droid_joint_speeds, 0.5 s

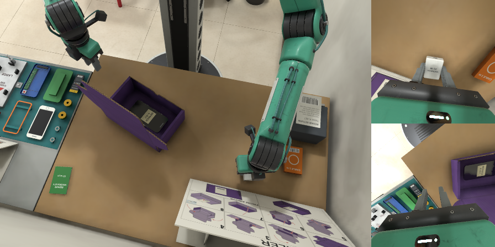R joints 8 23 -37 120 24 -110 65, 391 -143 147, 0 0 -100, 31 95 0, 30. L joints 17 32 -18 72 35 -82 25, 559 434 16, 0 0 -100, -33 94 0, 41. Torso joints 903. Base. Camera 790 302 876, -36 -12 -93, -28 96 -2

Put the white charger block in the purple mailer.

[0.00, 0.00, 0.00, 0.00, 0.00, 0.00, 0.00, 0.73, -0.01, 0.13, 0.00, 0.60, 0.11, -0.44, 0.19, 0.66, 0.000, 0.000, 0.000, 0.000]
